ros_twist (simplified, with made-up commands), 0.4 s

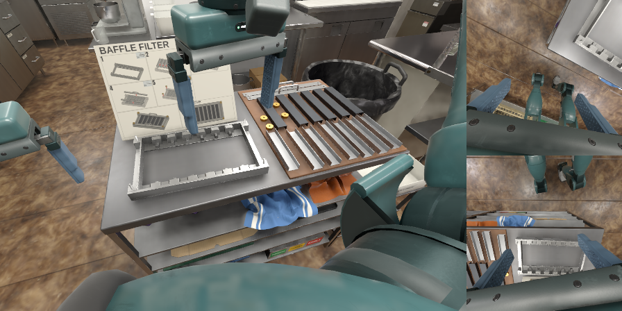R 313 -162 328, 0 0 -100, 0 100 0, 110. L 396 128 239, 0 0 -100, 0 -100 0, 110. Base. Head -30 46. Camera 99 -40 491, 60 -35 -72, -50 -87 0

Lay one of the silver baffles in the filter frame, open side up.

right_twist: {linear: {x: 0.000, y: 0.000, z: 0.000}, angular: {x: 0.00, y: 0.00, z: 0.00}}
right_gripper: {position: 0.110}
left_twist: {linear: {x: 0.000, y: 0.000, z: 0.000}, angular: {x: 0.00, y: 0.00, z: 0.00}}
left_gripper: {position: 0.110}
cmd_vel: {linear: {x: -0.002, y: -0.163}, angular: {z: 0.168}}
head: {pan: 0.00, tilt: 0.00}
